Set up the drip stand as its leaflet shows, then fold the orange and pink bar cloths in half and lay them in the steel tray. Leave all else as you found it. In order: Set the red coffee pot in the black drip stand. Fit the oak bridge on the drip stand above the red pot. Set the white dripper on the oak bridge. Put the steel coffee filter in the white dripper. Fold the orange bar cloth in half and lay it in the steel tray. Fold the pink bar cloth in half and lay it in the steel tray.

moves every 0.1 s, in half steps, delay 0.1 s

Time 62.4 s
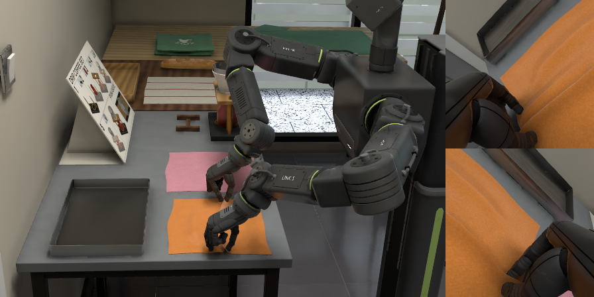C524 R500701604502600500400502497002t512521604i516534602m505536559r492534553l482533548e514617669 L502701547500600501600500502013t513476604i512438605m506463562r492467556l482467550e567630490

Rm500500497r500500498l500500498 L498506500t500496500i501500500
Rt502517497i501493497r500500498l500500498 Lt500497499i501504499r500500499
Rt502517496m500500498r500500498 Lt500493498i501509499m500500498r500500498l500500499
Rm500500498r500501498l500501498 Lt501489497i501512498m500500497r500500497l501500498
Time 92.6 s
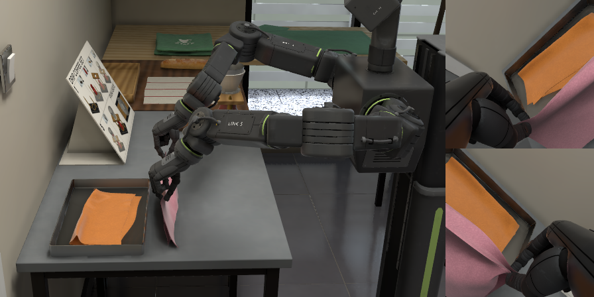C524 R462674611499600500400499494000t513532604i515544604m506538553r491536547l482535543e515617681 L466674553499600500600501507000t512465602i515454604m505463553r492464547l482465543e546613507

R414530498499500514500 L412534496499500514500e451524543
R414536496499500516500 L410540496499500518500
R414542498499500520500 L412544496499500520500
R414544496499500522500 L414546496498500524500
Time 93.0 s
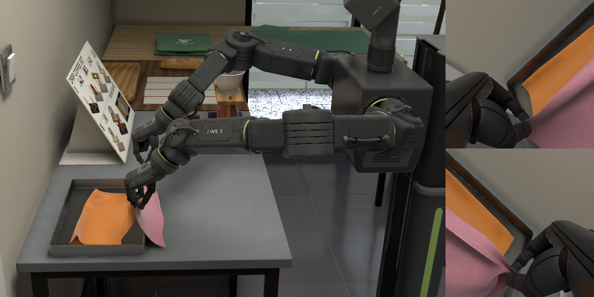C524 R447679610492600500400492494000t513532604i515544604m506538553r491536547l482535543e513623675 L451680552492600499599508507000t512465602i515454604m505463553r492464547l482465543e538618514

R414546496498498526500 L414546494498500526500
R414544496498500530500 L414546494498500528500
R416546498498500530500 L414546494498500530500e460564551
R418548496498500528500 L418548496498500528500e464564558
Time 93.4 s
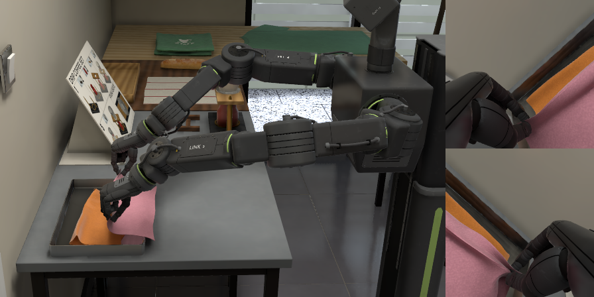C524 R432687609479598499403478494000t513532604i515544604m506538553r491536547l482535543e512632667 L436688551479598498598521506000t512465602i515454604m505463553r492464547l482465543e531627521

R430544497498500524500 L432546497498500524500
R446538498499500520500 L448538498499500520500
R468522500 L470522500
L486510501
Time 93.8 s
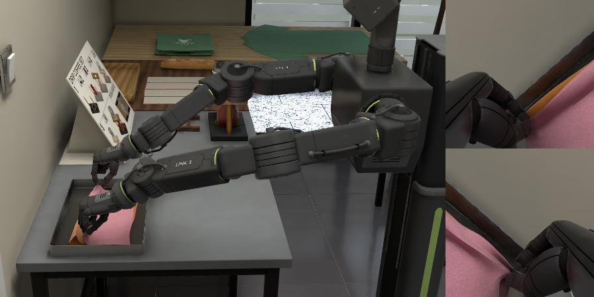C524 R421694608468595498405468494000t513532604i515544604m506538553r491536547l482535543e513639659 L424695550468595498595532506000t512465602i515454604m505463553r492464547l482465543e528634528

hold
hold
hold
L504498500
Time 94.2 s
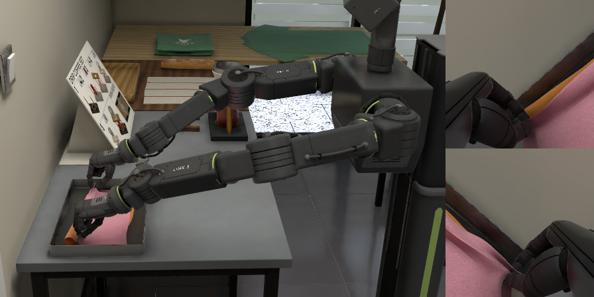C524 R418695608465594498406465494000t513532604i515544604m506538553r491536547l482535543e513642656 L422696550465594497594535506000t512465602i515454604m505463553r492464547l482465543e527637530

hold
L504498500
R506498502
hold
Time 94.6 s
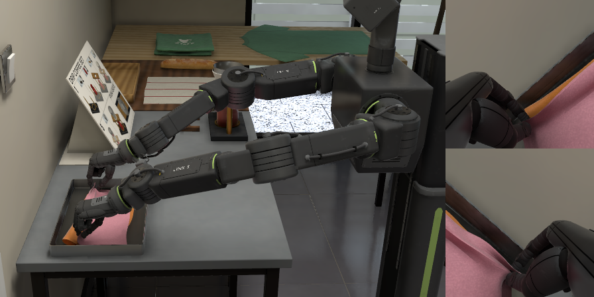C524 R419695608465594498407465494000t513532604i515544604m506538553r491536547l482535543e513642656 L422696550465594497593535506000t512465602i515454604m505463553r492464547l482465543e527637530

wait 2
Rt502520492
Rt501514495i501490496m500500502r500500501l500499501 Lt502490496i501512495m500500502r500500501l500500501
Rt500501499i499502500m500498504r500499505l501497503 Lt501502500i499500499m500501506r500501503l500501503
Rt499492500i498510501m500499508r500497506l501498506 Lt501511502i498491501r500502507l501503505
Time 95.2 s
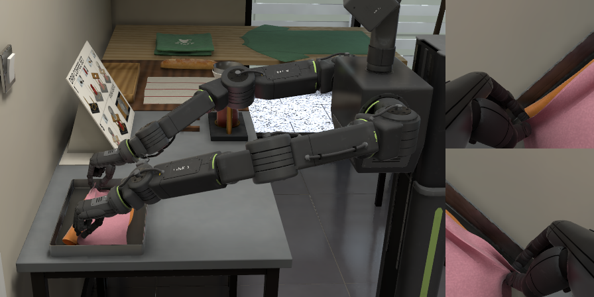C524 R419695608465594498407465494000t513532604i514545604m506537554r492536548l482535543e513641657 L422696550465594497593535506000t512465603i515454604m505463554r492464548l482465543e527637530

Rt500490501i499511501r500499506 Lt501512502i497490501m500500505r500501504l501502505
Ri499509501l500500503 Li498491501m500500502
Rt500496501i500504501m499500502r500500502 Li499497500m500500502r500500502l500500502
Rt500499500i500501500l500500501 Lt500501500m500500502
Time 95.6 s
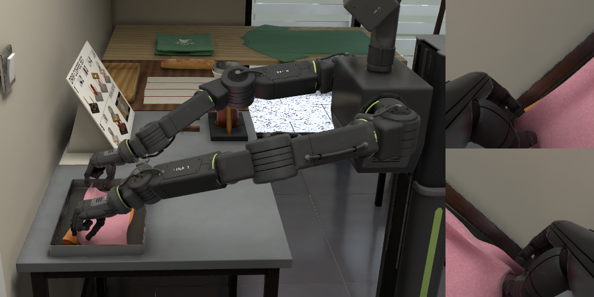C524 R419695608465594498407465494010t513523605i513556605m506536561r492534554l482533549e513641657 L422696550465594497593535506010t513477604i513444605m505463560r492466553l482467549e527637530

R504494500t500498500i500502500r500500501 L504496502t500502500i500498500l500500501
R500480500t500494500i500506500 L500480502t500507500i500493500m500500502r500500501
R498462502t500498500i500502500 L498462500t500503500i500497500m500500501r500500501
R506444502t500494500i500506500 L504444500t500506500i500494500
R522430503t500498500i499502500 L520430501t500502500i500498500
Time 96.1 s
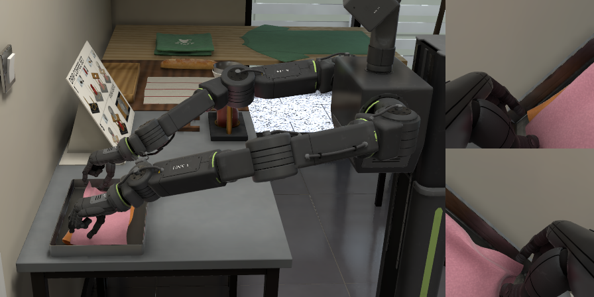C524 R418692608465594498407465494016t513519605i513560605m505536562r492534555l482533550e513639657 L422693550465594497593535506017t513482604i513440605m505463562r492466555l482467550e527634529

R546420505t500493500i499507500 L546420505500500498500t500508500i500493500e525438458
R572416507498500498500t500489500i500510500 L570416505500500496500t500512500i500489500
R594426508498500494500t500485500i500515500 L594426506500500494500t500516500i500484500
R610438509501500490500t500483500i500517500 L610438507501500492500t500517500i500483500
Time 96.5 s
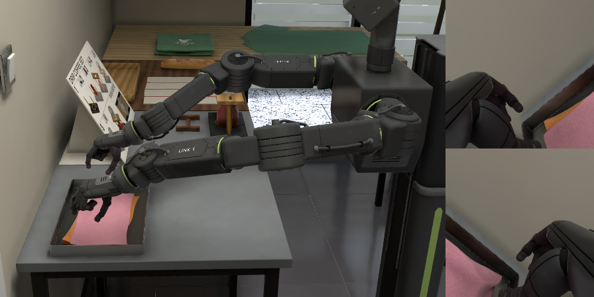C524 R424681608465594498407465494027t512512605i512567606m505536562r492534555l482533550e512630665 L427681550465594497594535506029t513489605i513432605m505463562r492466555l482467550e531626523

R616448508501500488500t500486499 L616448508501502490500t500512500i500489500e561452434
R618452508501500488500t500492499i500506499 L618452508501502488500i500495499e560456442
R614454508501500488500 L614454508501502488500e560462448
R608456509501500488500 L608458507501500488500t500501500e557468454
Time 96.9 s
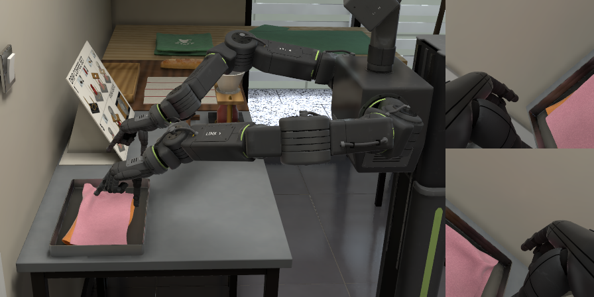C524 R442671609469595498405469494053t512494604i512584605m505536562r492534555l482533550e514620678 L446672551469595498595531506054t513506605i513415605m505463562r492466555l482467550e541617510

R590464506 L590464506501500490500e546476465
R568474507501500492500 L568474505501500492500e536484474
R540486503 L542484503e519488489
R520492503 Le508496495
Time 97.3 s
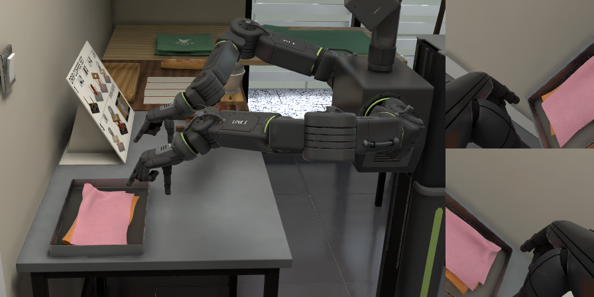C524 R458665611473596498404473494053t512493604i512582606m505536562r492534555l482533550e517614684 L461665552474596498596526506053t513507604i513418606m505463562r492466555l482467550e550613503

hold
hold
hold
hold
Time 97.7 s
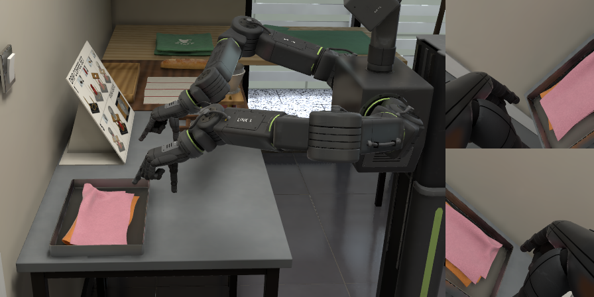C524 R460664611475597498403475494053t512493604i512582606m505536562r492534555l482533550e517613685 L464664552475597498597525506054t513507604i513418606m505463562r492466555l482467550e551612503

hold
hold
hold
hold
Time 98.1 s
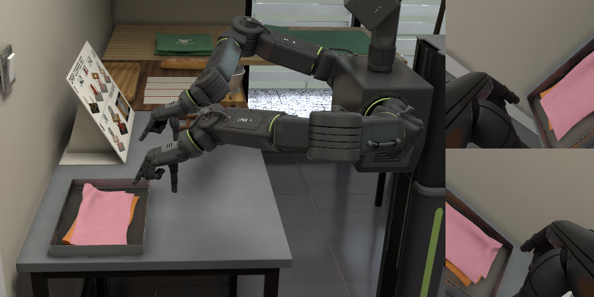C524 R460664611475597498403475494053t512493604i512582606m505536562r492534555l482533550e517613685 L464664552475597498597525506054t513507604i513418606m505463562r492466555l482467550e551612503

hold
hold
hold
hold
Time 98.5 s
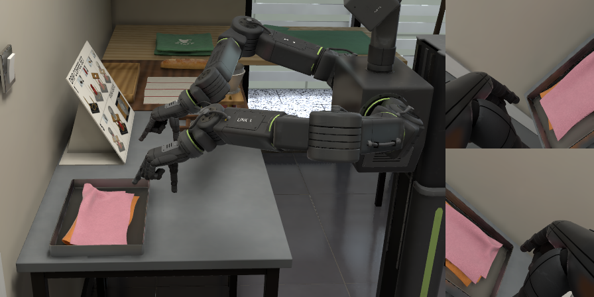C524 R460664611475597498403475494053t512493604i512582606m505536562r492534555l482533550e517613685 L464664552475597498597525506054t513507604i513418606m505463562r492466555l482467550e551612503

done
